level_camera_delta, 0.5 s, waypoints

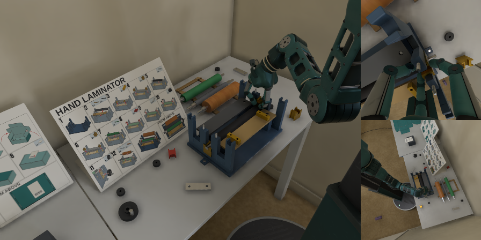R 256 594 754, 2 100 4, 95 -1 -31, 25, tips 0 -16 152, 25 15 154, -14 8 152. Base. Camera 695, -5 66 75, 100 7 0

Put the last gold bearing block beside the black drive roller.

R500501500500500500514t500496500i511506499m496502500 B500500500
